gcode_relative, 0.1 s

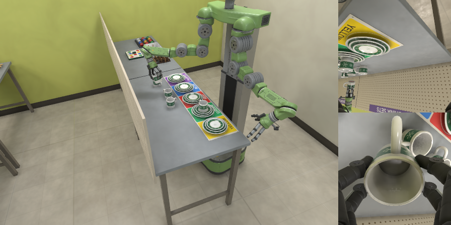R 454 -391 985, -11 40 -91, -33 85 41, 53, tips 19 -35 146, 18 34 146, -18 33 146, -18 -34 146. L 259 540 974, 41 -53 -74, 79 61 0, 126, tips 19 101 127, 18 -102 129, -18 -102 128, -18 102 129. Base. Camera 1136 1214 1919, -34 -71 -61, -87 48 -7

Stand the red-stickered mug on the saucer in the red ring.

T1 G91 G1 X4.2 Y18.7 Z-0.8 A-0.6 B-0.6 C2.4 S37.8
